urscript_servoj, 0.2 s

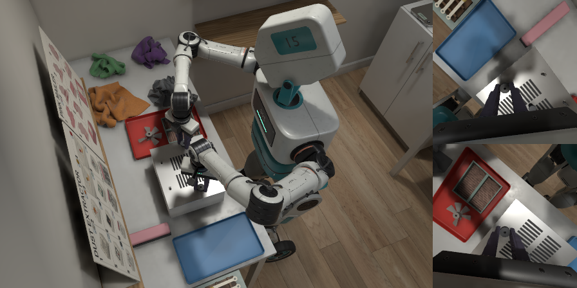R joints 96 32 -88 107 -84 93 -141, 415 -102 148, 0 0 -100, -59 81 0, 27. L joints 123 28 -119 112 -66 69 136, 396 105 149, 0 0 -100, 90 -44 0, 26. Torso joints 336. Base. Camera 541 709 1386, -17 -52 -84, -96 26 3
servoj([1.6707, 0.5578, -1.5404, 1.8754, -1.4632, 1.6207, -2.4530]) # right
rq_move(202) # right
servoj([2.1481, 0.4818, -2.0827, 1.9531, -1.1548, 1.2045, 2.3750]) # left
rq_move(202) # left
set_torso([0.336])
set_base([0.000, 0.000, 0.0000])

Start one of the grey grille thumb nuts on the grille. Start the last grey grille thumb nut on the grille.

servoj([1.6599, 0.5588, -1.5466, 1.8790, -1.4758, 1.6118, -2.4516]) # right
rq_move(222) # right
servoj([2.1385, 0.4797, -2.0903, 1.9569, -1.1676, 1.1919, 2.3810]) # left
rq_move(222) # left
set_base([0.000, 0.000, -0.0001])
